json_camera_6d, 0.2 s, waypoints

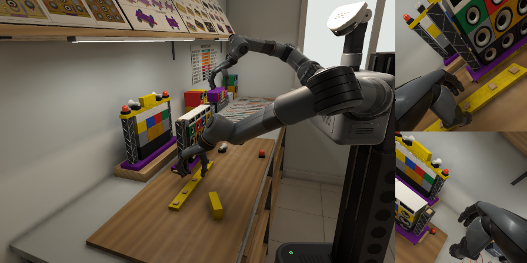R 113 -232 1255, 5 94 33, -93 -8 37, 54, tips 17 12 124, 27 82 125, 6 82 125, -16 82 121. L -12 151 901, 5 94 34, 92 9 -39, 48, tips 17 -14 123, 26 -79 124, 6 -79 124, -15 -80 121. Base. Camera 508, -5 -94 -34
{"right": {"position": [0.113, -0.232, 1.255], "rotation": [-0.372, 0.323, -0.870, -0.927, -0.079, 0.367], "gripper": 0.054, "thumb": [0.017, 0.012, 0.124], "index": [0.027, 0.082, 0.125], "middle": [0.006, 0.082, 0.125], "ring": [-0.016, 0.082, 0.121]}, "left": {"position": [-0.012, 0.151, 0.901], "rotation": [0.394, -0.325, 0.860, 0.918, 0.093, -0.386], "gripper": 0.048, "thumb": [0.017, -0.014, 0.123], "index": [0.026, -0.079, 0.124], "middle": [0.006, -0.079, 0.124], "ring": [-0.015, -0.080, 0.121]}, "base": [0.000, 0.000, 0.000]}

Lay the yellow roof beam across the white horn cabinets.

{"right": {"position": [0.114, -0.232, 1.255], "rotation": [-0.372, 0.323, -0.870, -0.927, -0.079, 0.367], "gripper": 0.054, "thumb": [0.017, 0.012, 0.124], "index": [0.027, 0.081, 0.124], "middle": [0.006, 0.081, 0.125], "ring": [-0.016, 0.082, 0.121]}, "left": {"position": [-0.011, 0.160, 0.905], "rotation": [0.386, -0.326, 0.863, 0.921, 0.090, -0.378], "gripper": 0.049, "thumb": [0.017, -0.014, 0.123], "index": [0.026, -0.079, 0.124], "middle": [0.006, -0.079, 0.124], "ring": [-0.015, -0.080, 0.121]}, "base": [0.000, 0.000, 0.000]}
